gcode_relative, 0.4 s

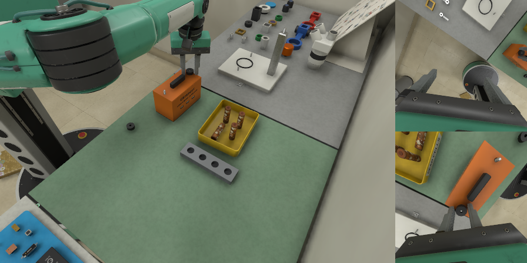R 552 125 107, -1 -1 -100, -95 -30 1, 30. L 479 404 304, 0 0 -100, 0 -100 0, 110. Camera 686 -494 582, -10 62 -78, 98 19 3

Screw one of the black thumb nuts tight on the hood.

T1 G91 G1 X-0.6 Y0.0 Z0.2 A0.5 B0.3 C24.3 S29.9
